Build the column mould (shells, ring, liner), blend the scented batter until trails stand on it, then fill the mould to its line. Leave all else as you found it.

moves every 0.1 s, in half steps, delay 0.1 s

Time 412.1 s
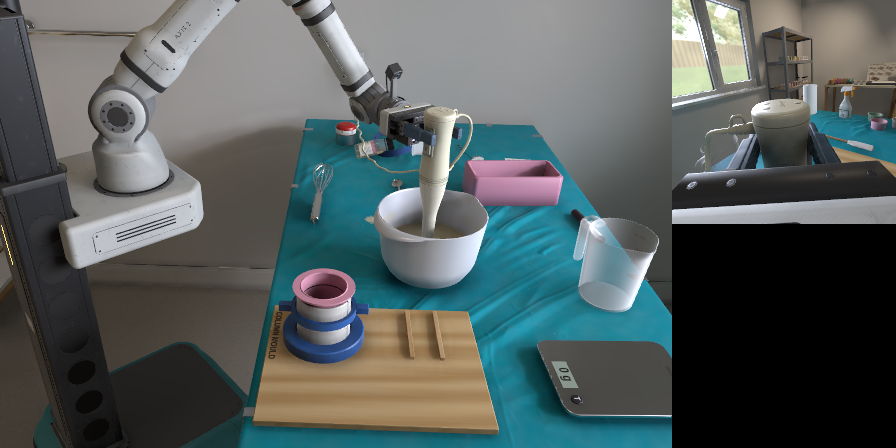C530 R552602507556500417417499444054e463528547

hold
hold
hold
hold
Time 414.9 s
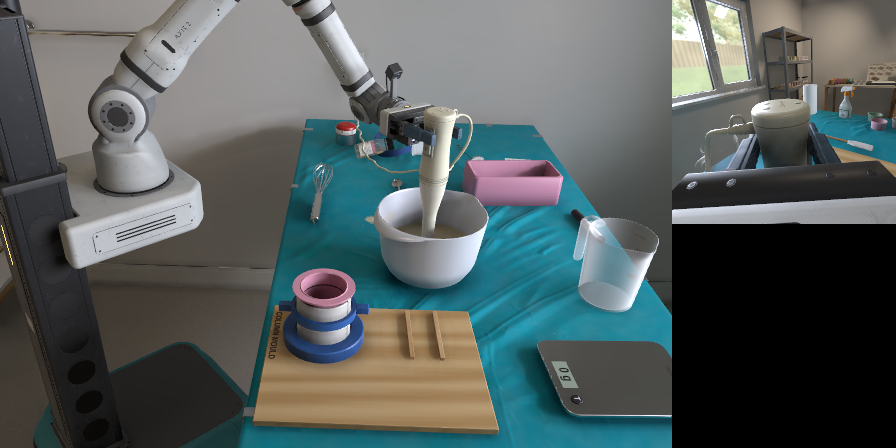C530 R552602507556500417417499444054e463528547

hold
hold
hold
hold
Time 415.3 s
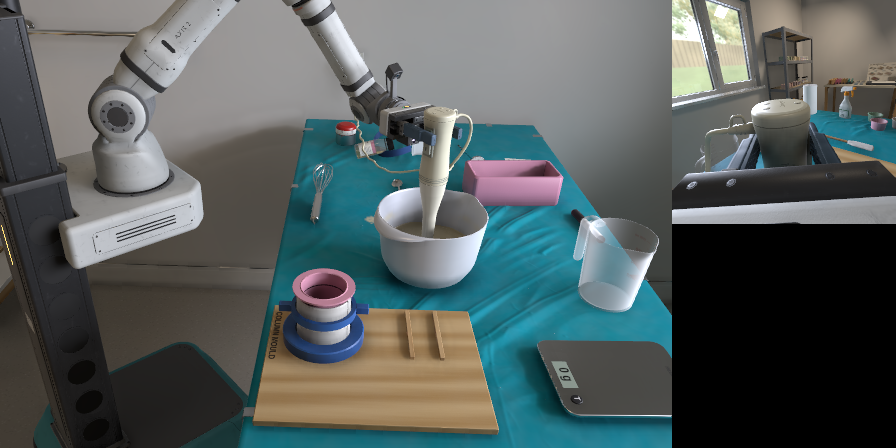C530 R552602507556500417417499444054e463528547

hold
hold
hold
hold
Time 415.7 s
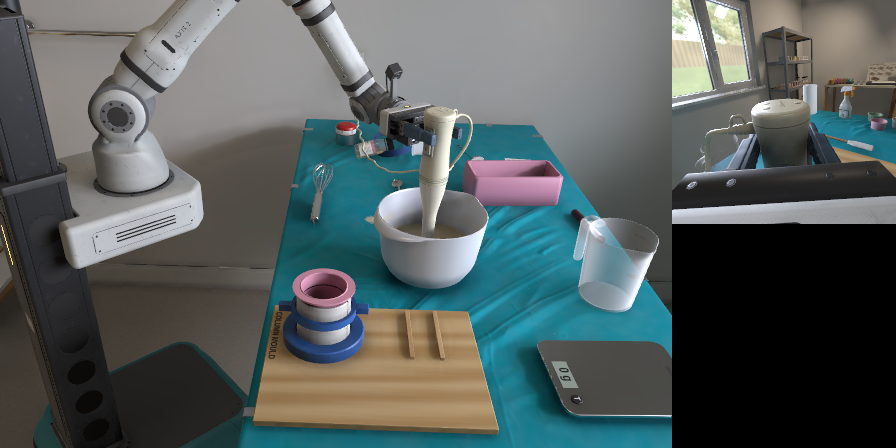C530 R552602507556500417417499444054e463528547

hold
hold
hold
hold
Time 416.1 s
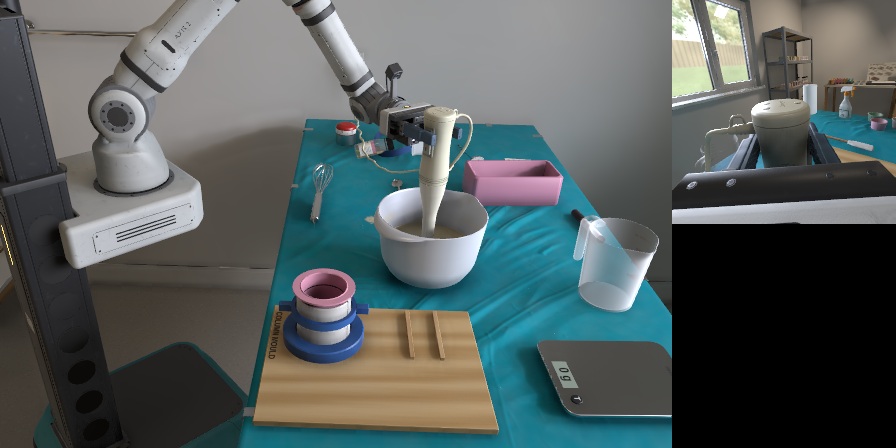C530 R552602507556500417417499444054e463528547

hold
hold
hold
hold
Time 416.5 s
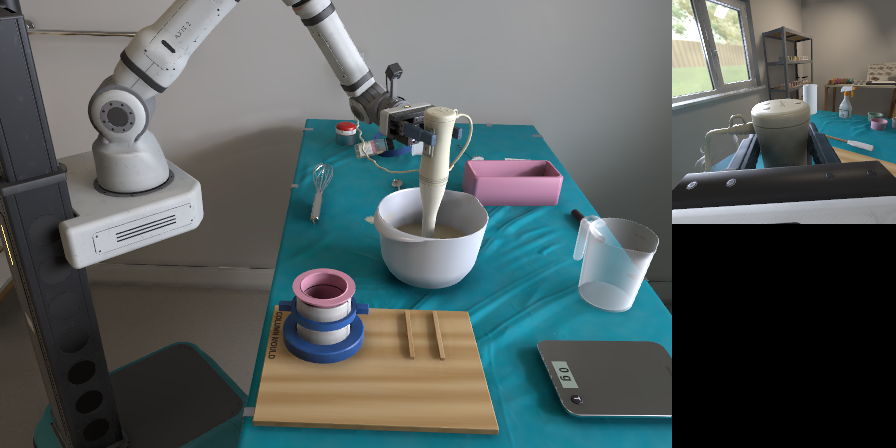C530 R552602507556500417417499444054e463528547

hold
hold
hold
hold
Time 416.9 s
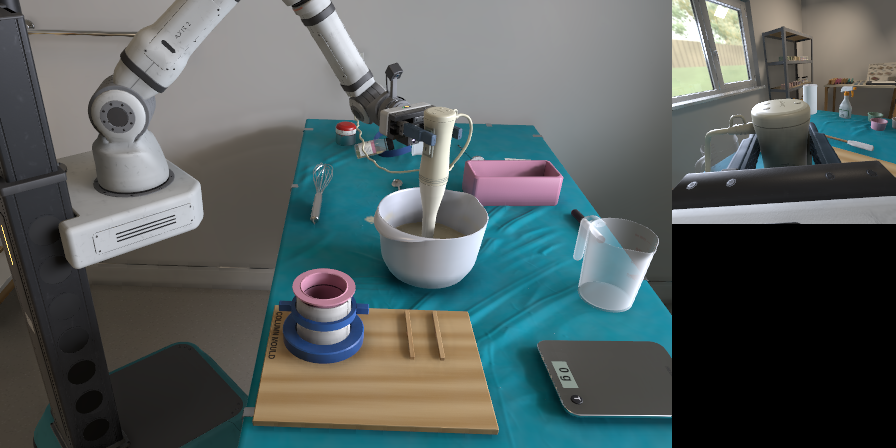C530 R552602507556500417417499444054e463528547

hold
hold
hold
hold
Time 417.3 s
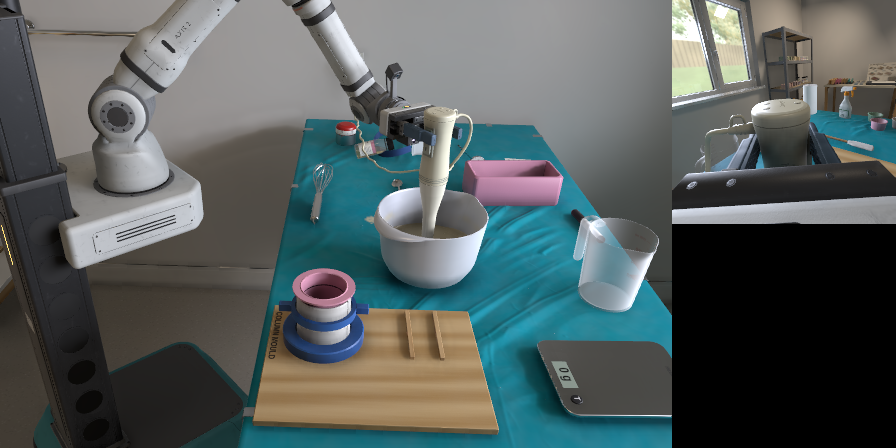C530 R552602507556500417417499444054e463528547

hold
hold
hold
hold
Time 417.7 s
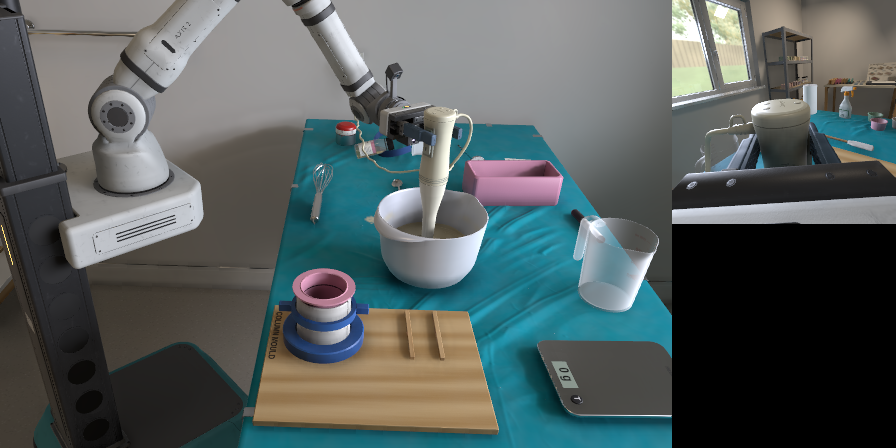C530 R552602507556500417417499444054e463528547

hold
hold
hold
hold
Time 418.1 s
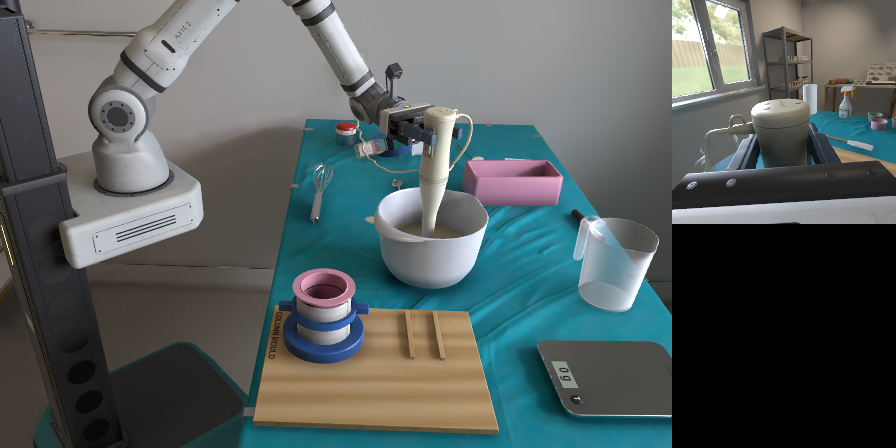C530 R552602507556500417417499444054e463528547

hold
hold
hold
hold
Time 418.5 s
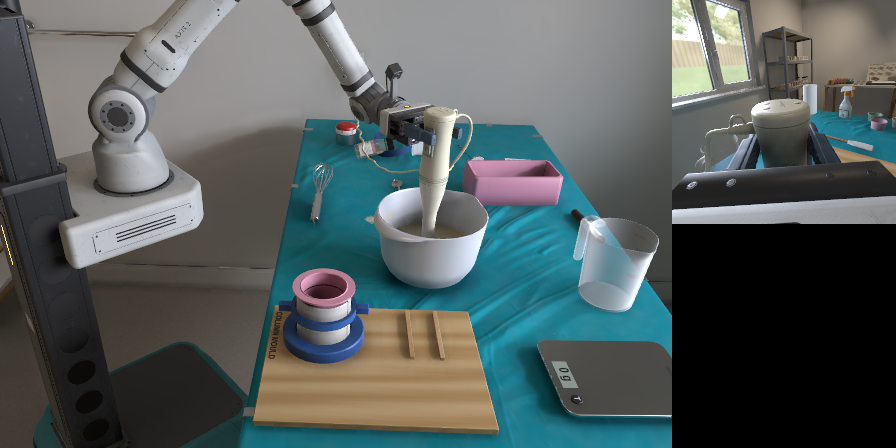C530 R552602507556500417417499444054e463528547

hold
hold
hold
hold
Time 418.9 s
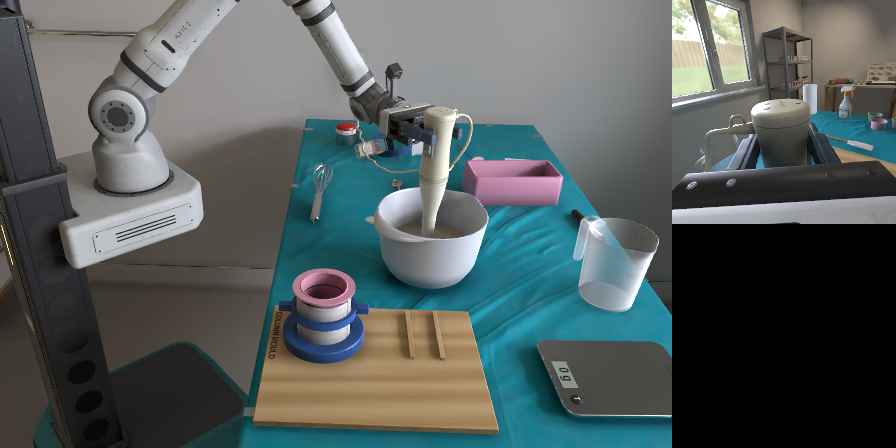C530 R552602507556500417417499444054e463528547

hold
hold
hold
hold
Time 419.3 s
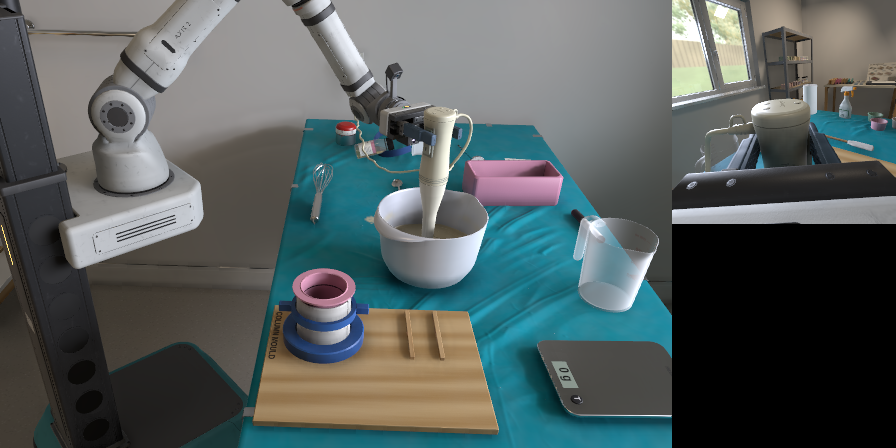C530 R552602507556500417417499444054e463528547

hold
hold
hold
hold
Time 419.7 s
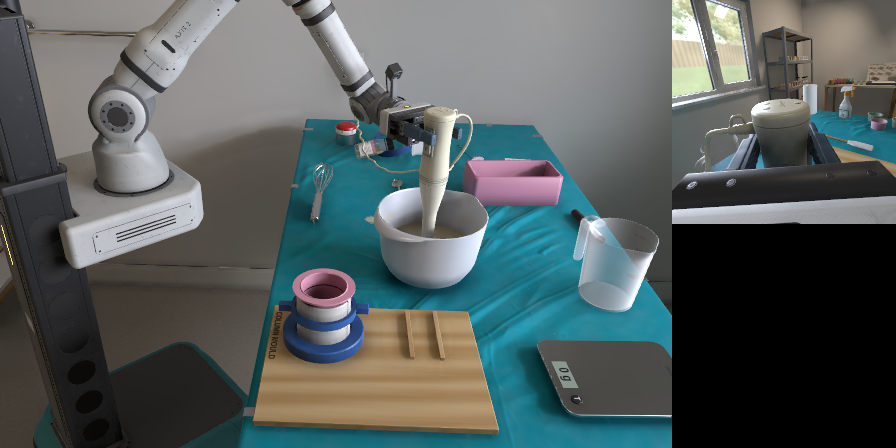C530 R552602507556500417417499444054e463528547

hold
hold
hold
hold
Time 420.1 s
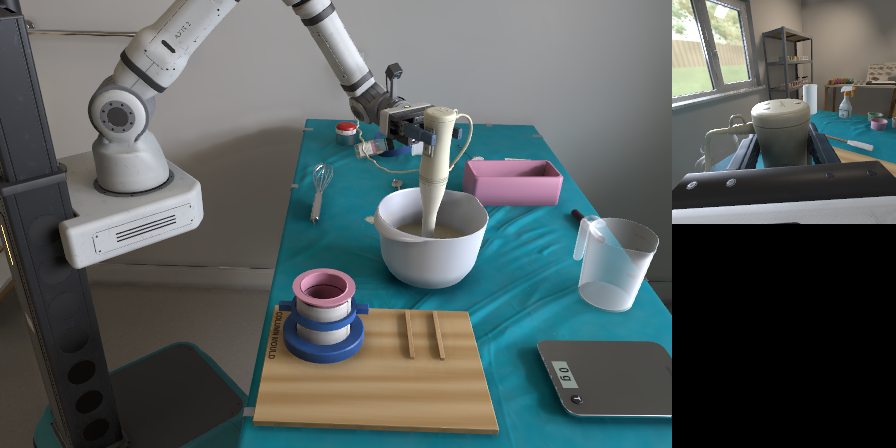C530 R552602507556500417417499444054e463528547

hold
hold
hold
hold
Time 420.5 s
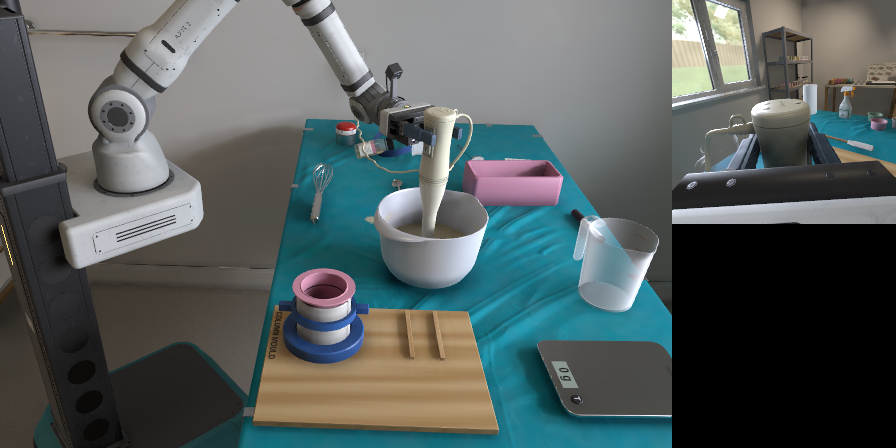C530 R552602507556500417417499444054e463528547

hold
hold
hold
hold
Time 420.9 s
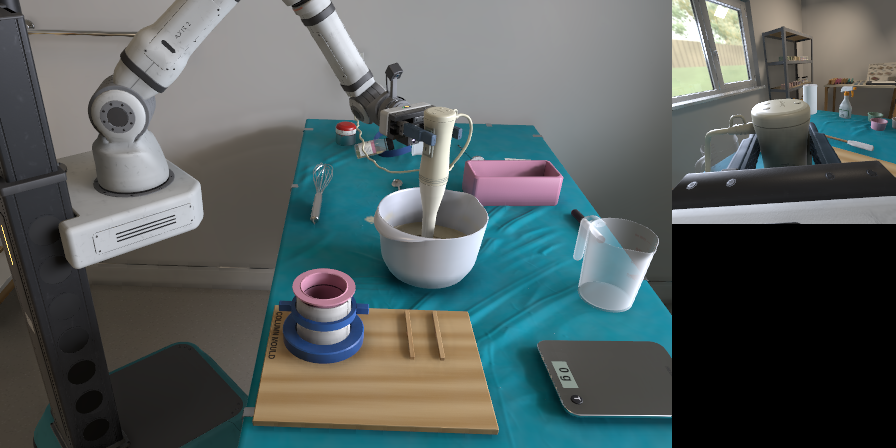C530 R552602507556500417417499444054e463528547

hold
hold
hold
hold
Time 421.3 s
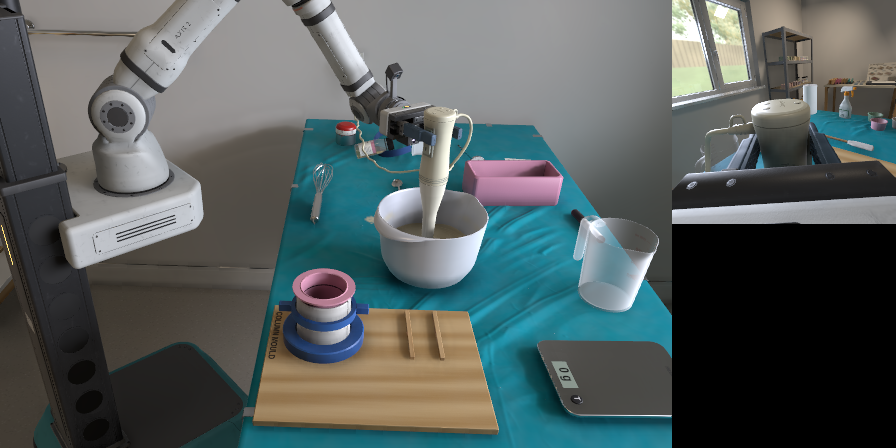C530 R552602507556500417417499444054e463528547

hold
hold
hold
hold
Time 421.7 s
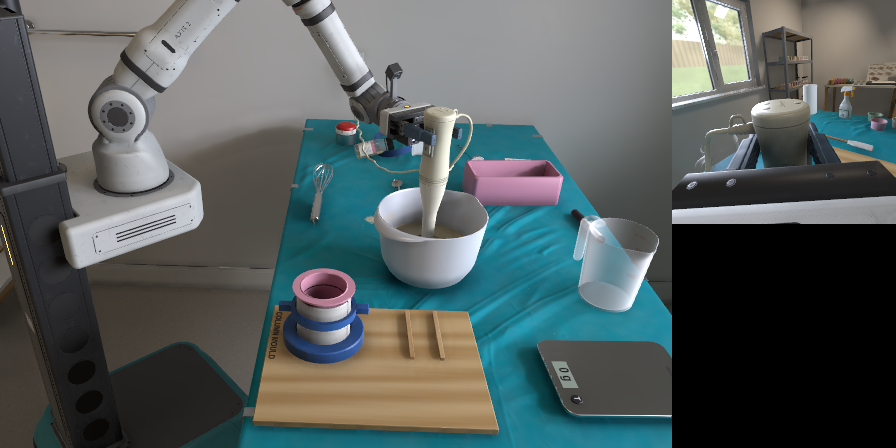C530 R552602507556500417417499444054e463528547

hold
hold
hold
hold
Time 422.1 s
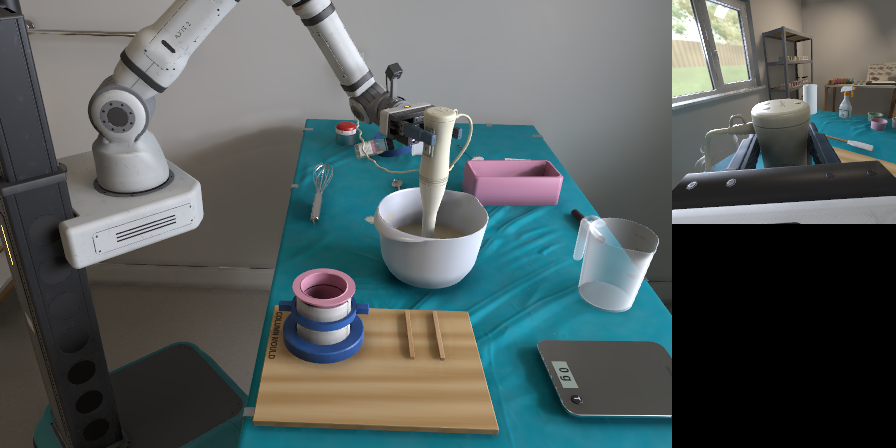C530 R552602507556500417417499444054e463528547

hold
hold
hold
hold
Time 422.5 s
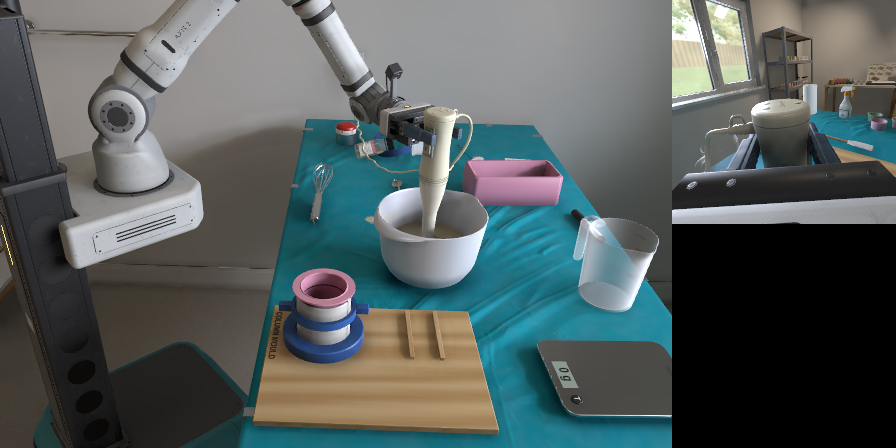C530 R552602507556500417417499444054e463528547

hold
hold
hold
hold
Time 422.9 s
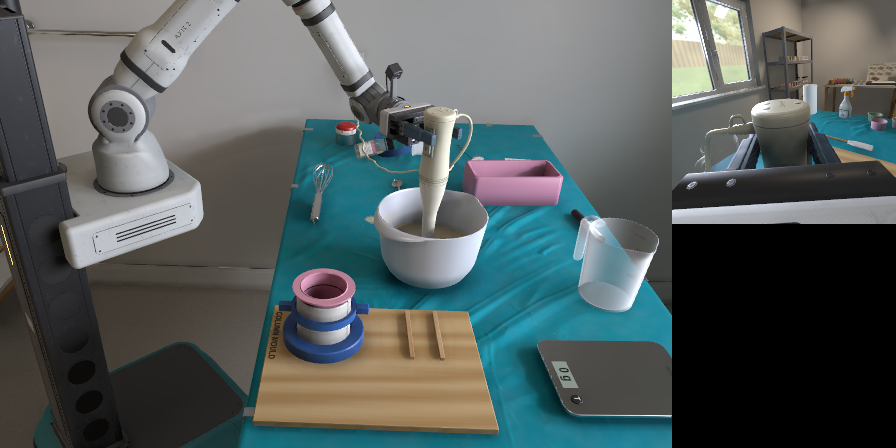C530 R552602507556500417417499444054e463528547

hold
hold
hold
hold
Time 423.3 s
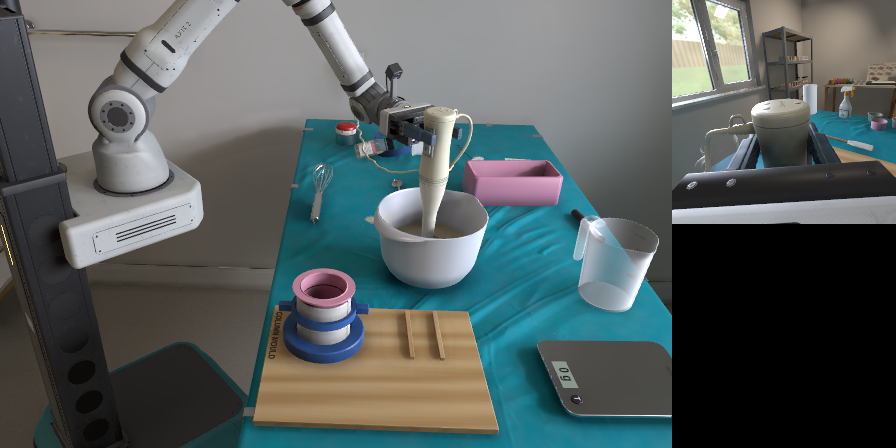C530 R552602507556500417417499444054e463528547

hold
hold
hold
hold
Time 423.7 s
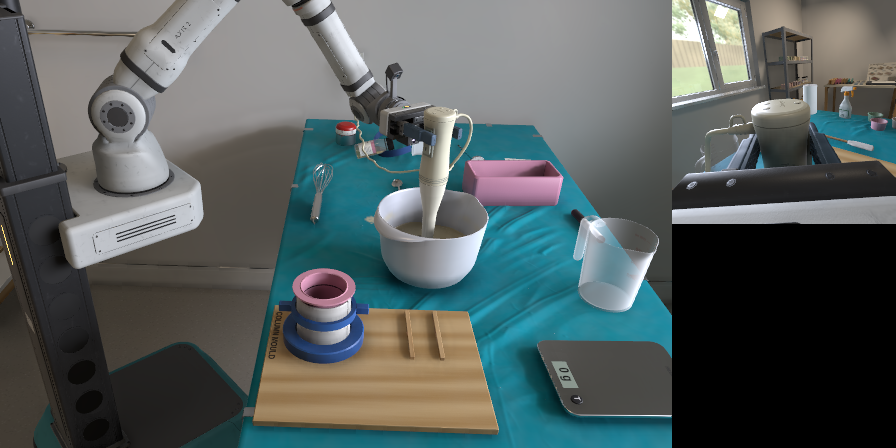C530 R552602507556500417417499444054e463528547

R500502500500500500516
hold
hold
hold
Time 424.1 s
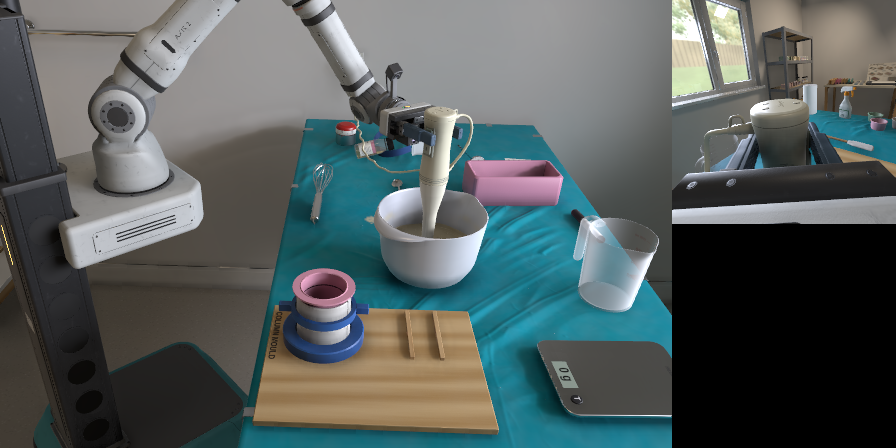C530 R552602507556500417417499444069e463528547

hold
hold
hold
R500504500
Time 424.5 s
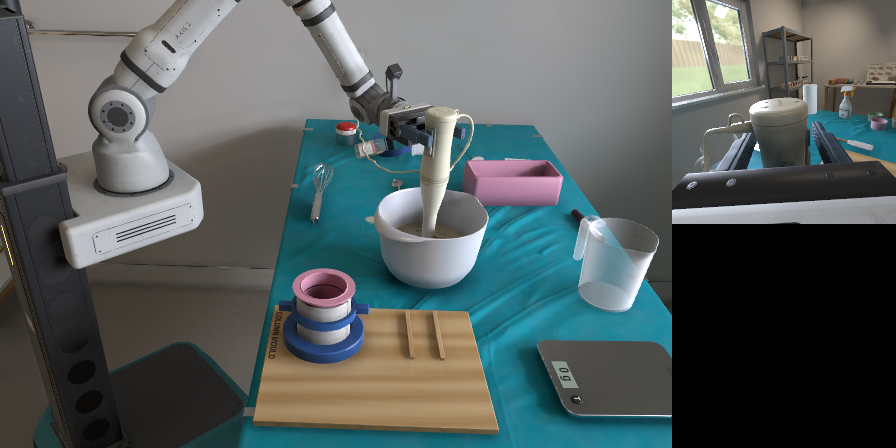C530 R552602507556500417417499444070e463528547

R500512500501502498500
R500530500501504498500
R502550501500508500500
R502560501499510502500
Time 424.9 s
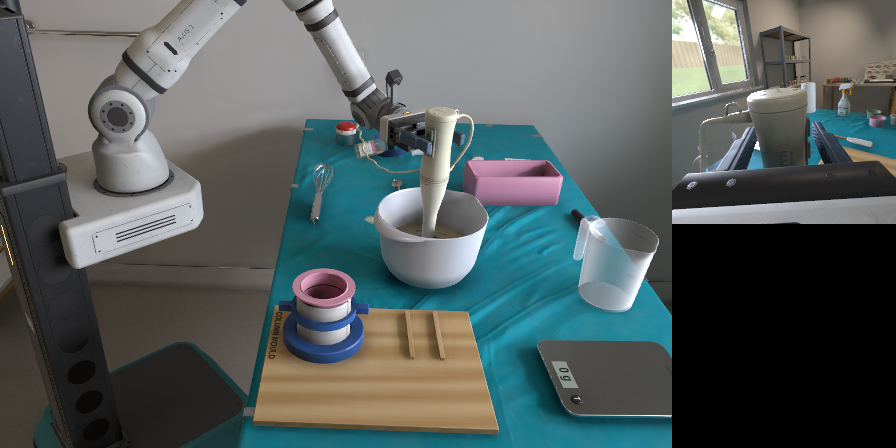C530 R552608507553500415415500447070e467532548

R502562501500510500500
R499552502500508500500
R500536500500506500500
R500518500
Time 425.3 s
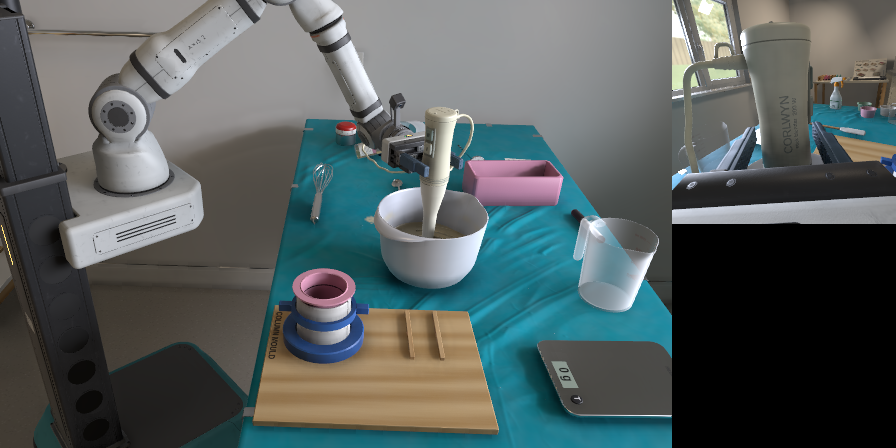C530 R553619507548500412412500452070e474540550

R500506500
hold
R500500500500500500460
R500500500500500500460
R500500500500500500460
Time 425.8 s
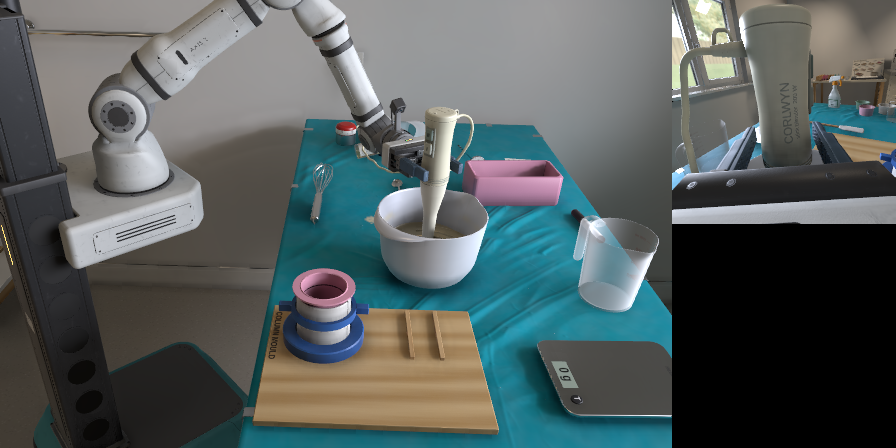C530 R553620507548500412412500452065e475541551

R500500500500500500460
R500500500500500500460
R500500500500500500490
R500500500500500500490
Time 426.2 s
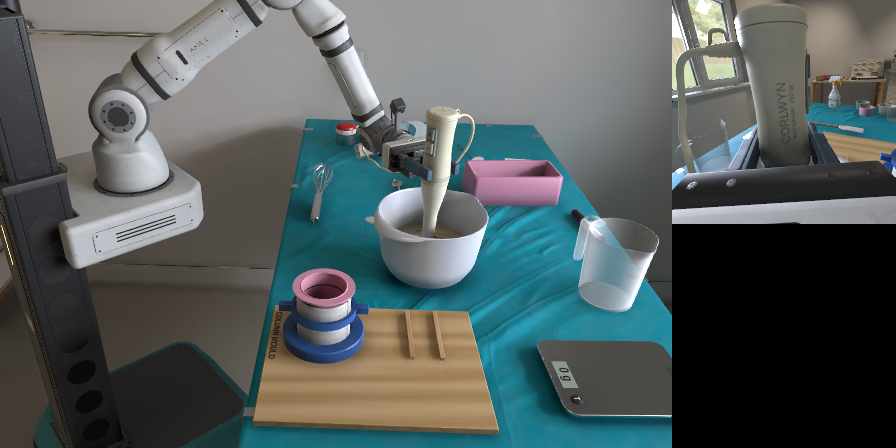C530 R553620507548500412412500452052e475541551

R500500500500500500490
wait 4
R500486500
R500470500
R498446499
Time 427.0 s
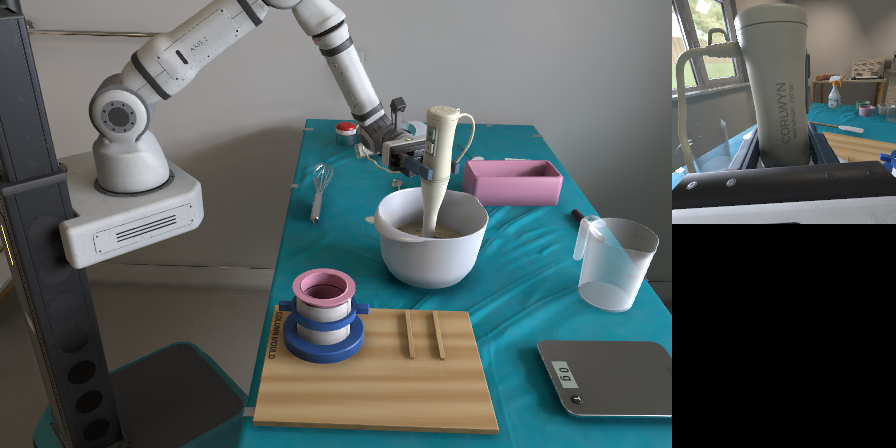C530 R553618507548500412412499452052e473540550

R498428499
R499422497
R498420499
R498412499
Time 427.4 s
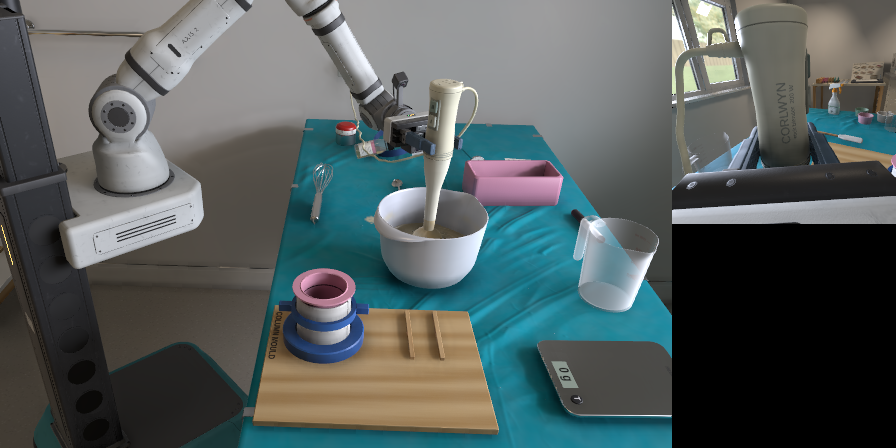C530 R553603507548500412412500452052e466531549

R500400500
R501394503
R507398510503500503500
R526422536510494516500
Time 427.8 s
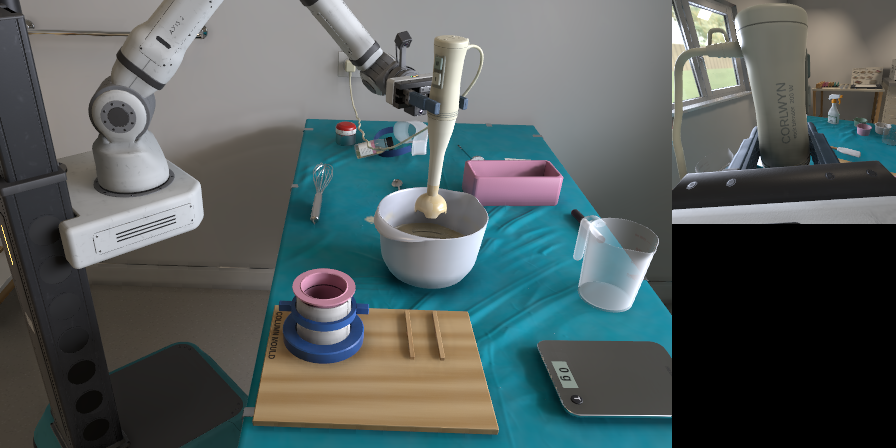C530 R553582508548502412412499452052e455521548

R545452560519488526500
R555484573525484533500
R553508572526484536500
R544534564526482536500
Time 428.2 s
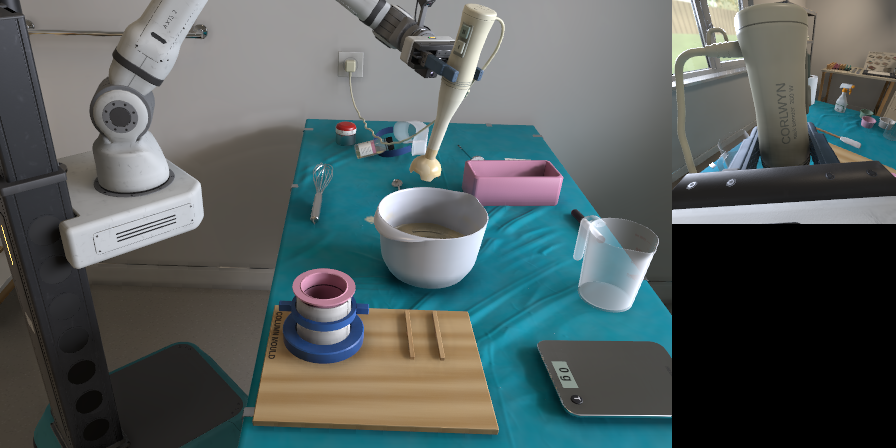C530 R564578522553527420419487442052e451519551

R537556554526482536500
R530574546527482538500
R526586540527484538500
R519596535527484538500
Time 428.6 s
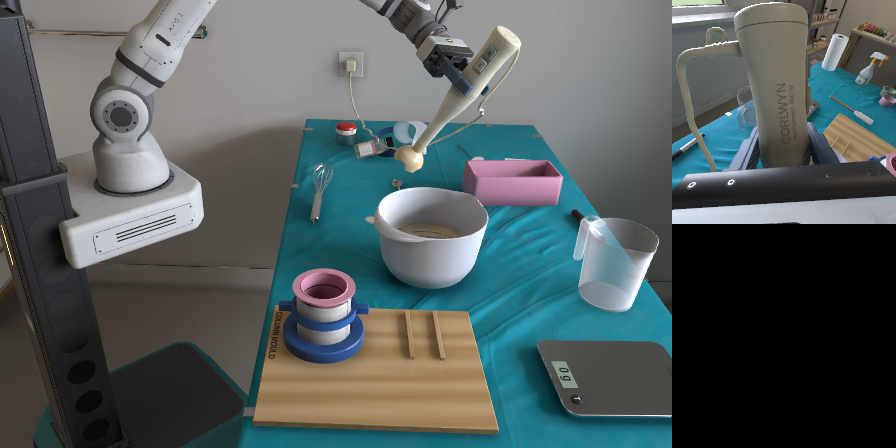C530 R570592532551555434432479430052e456523552

R517604532527484538500
R513604530527482536500
R512604532527482536500
R511604534527484538500
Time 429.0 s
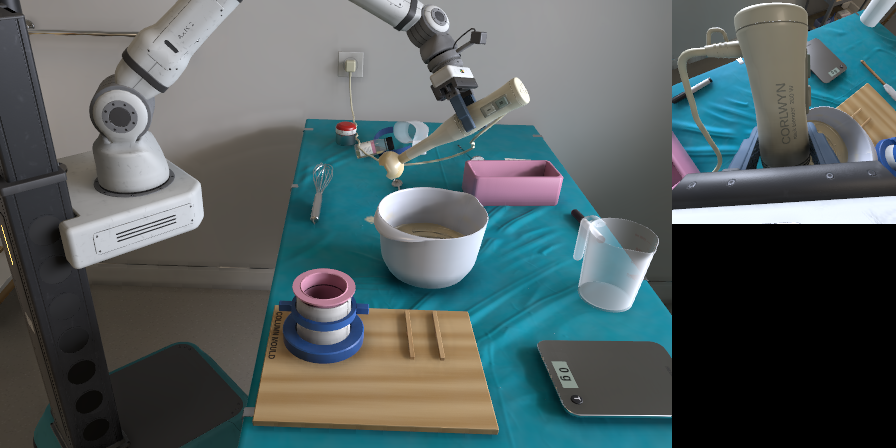C530 R574614539540579453448477418052e466531551

R510604531527484538500
R510604531527484538500
R508602530527484538500
R508602532525484537500
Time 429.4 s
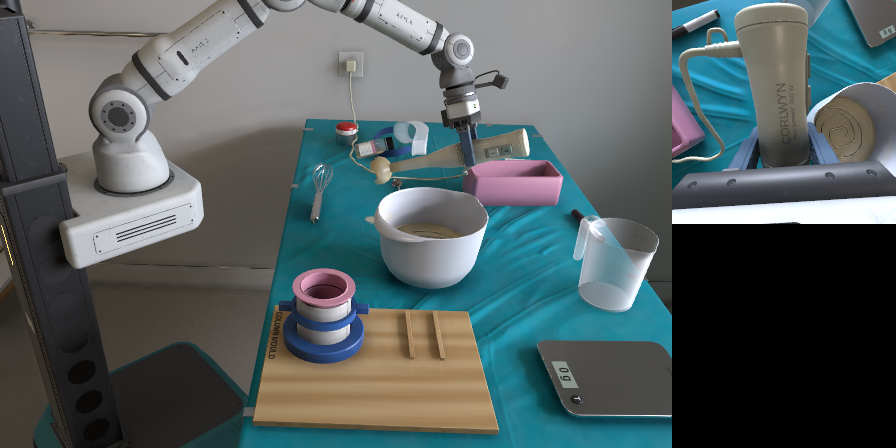C530 R576636546520594473465481408052e479547550

R508602530526484536500
R505602522522488530500
R503600512516490523500
R498592504509494513500
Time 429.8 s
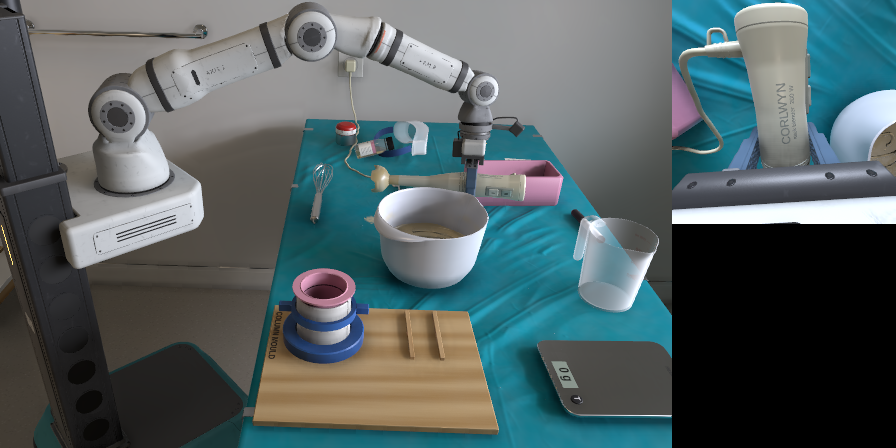C530 R578658551500599488478489403052e490570548

R496580498504498506500
R496558494
R498538495
R499520497
